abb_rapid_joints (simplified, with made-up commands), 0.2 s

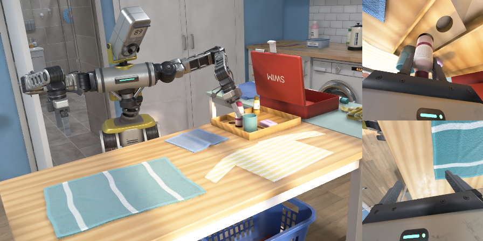R joints 106 45 -91 72 -82 104 -78, 521 -308 201, 0 0 -100, 96 28 0, 110. L joints 39 103 -45 120 72 -72 73, 361 497 92, 29 31 -90, -72 69 0, 41. Torso joints 381. Base. Camera 1960 -198 650, -92 23 -32, 26 96 -7
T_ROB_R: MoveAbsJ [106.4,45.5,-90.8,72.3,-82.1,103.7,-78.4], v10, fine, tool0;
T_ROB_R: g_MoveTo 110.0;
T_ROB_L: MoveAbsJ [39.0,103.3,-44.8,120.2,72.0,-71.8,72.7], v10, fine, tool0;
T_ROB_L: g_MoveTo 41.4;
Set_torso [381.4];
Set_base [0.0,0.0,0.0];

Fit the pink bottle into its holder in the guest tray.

T_ROB_L: MoveAbsJ [38.6,103.1,-45.4,120.2,71.3,-71.1,73.1], v20, fine, tool0;
T_ROB_L: g_MoveTo 35.7;
